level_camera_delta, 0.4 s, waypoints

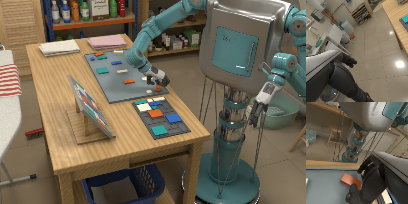R 53 900 1568, 6 95 30, 98 0 -21, 20, tips 17 22 107, 17 71 108, 7 44 74. L 434 776 1141, 1 100 2, 62 -3 78, 96, tips 15 12 123, 21 -106 124, 4 -106 125. Base. Camera 1782, 2 54 84, 100 -3 0

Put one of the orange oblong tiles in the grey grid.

R504507506500495500501t500500500i500500500m500500500 L500500500 B500500500
